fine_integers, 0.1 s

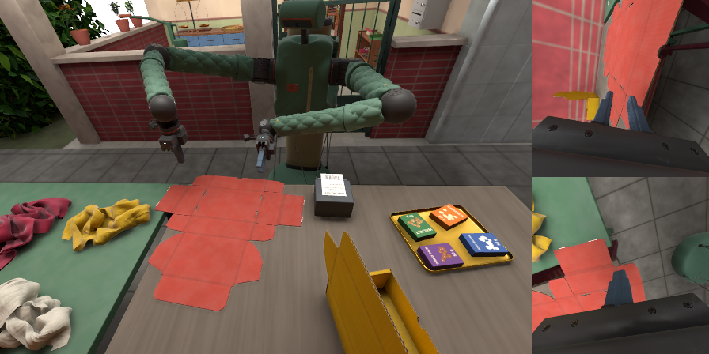R 816 -368 114, 0 0 -100, -100 -7 0, 0. L 737 -75 56, 94 6 -32, -32 -2 -95, 26. Base. Camera 1466 176 635, -74 -23 -63, -25 97 -6
81580,-36772,11425,22953,-21443,37,0,73705,-7511,5594,-14829,13940,-9945,2600,0,0,0

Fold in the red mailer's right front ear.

81575,-36785,11409,22950,-21442,27,0,71813,-10232,2414,-13076,12320,-11143,2600,4,-1,1
